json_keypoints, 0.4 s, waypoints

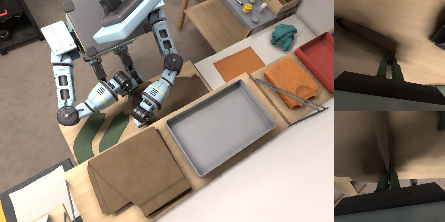R 334 -29 775, 0 23 -97, -1 -97 -23, 8. L 541 -42 776, -1 22 -97, -1 -97 -22, 13. Base. Camera 858 -264 1988, -24 27 -93, 54 84 10
{"right": {"points": [334.0, -56.6, 892.3, 334.3, -15.6, 778.7, 334.0, -43.0, 772.3]}, "left": {"points": [541.2, -68.6, 892.4, 540.4, -57.9, 771.8, 540.6, -25.5, 779.2]}, "base": [0.0, 0.0, 0.000]}

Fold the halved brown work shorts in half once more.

{"right": {"points": [334.0, -56.7, 890.1, 334.3, -14.8, 776.8, 334.0, -42.0, 770.2]}, "left": {"points": [542.4, -67.1, 889.2, 541.4, -52.7, 769.3, 541.5, -26.2, 775.5]}, "base": [-0.1, 0.1, 0.000]}
